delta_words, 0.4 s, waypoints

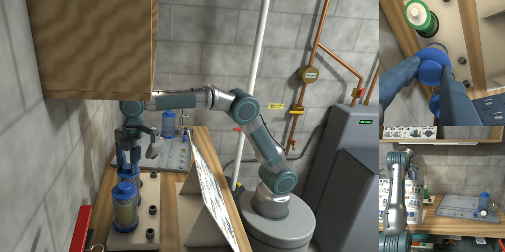R -158 530 749, 0 100 1, 88 0 -47, 42. Base. Camera 720, 3 42 91, 100 -7 0

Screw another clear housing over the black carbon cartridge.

R left 17 near 11 cw 52 tipleft 1 close 10 B500500500
